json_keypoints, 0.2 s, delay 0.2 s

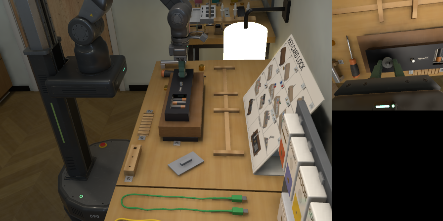R 461 -115 114, 0 0 -100, 0 -100 0, 30. Camera 584 -1263 721, -14 81 -56, 99 12 -8
{"arm": {"points": [460.7, -115.0, 234.1, 460.9, -90.5, 114.0, 460.7, -140.3, 114.2]}}

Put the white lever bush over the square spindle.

{"arm": {"points": [460.2, -114.3, 229.1, 460.5, -84.8, 109.0, 460.2, -144.6, 109.3]}}
